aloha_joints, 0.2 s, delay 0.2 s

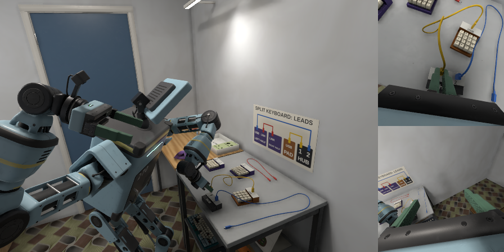R joints 63 98 32 112 -67 84 17, 345 -410 592, 86 29 -42, 33 -94 1, 110. L joints 130 6 -122 123 -110 93 -18, 406 103 78, 46 41 -79, 68 -73 1, 8. Torso joints 399. Base. Camera 622 -805 738, -30 90 -31, 95 30 -7
[2.272, 0.108, -2.128, 2.152, -1.914, 1.628, -0.316, 0.07, 1.108, 1.705, 0.565, 1.958, -1.166, 1.463, 0.289, 1.00, 0.399, 0.000, 0.000, 0.000]

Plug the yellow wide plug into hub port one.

[2.239, 0.095, -2.150, 2.126, -1.934, 1.623, -0.295, 0.00, 1.108, 1.705, 0.565, 1.958, -1.165, 1.463, 0.289, 1.00, 0.399, 0.000, 0.000, 0.000]
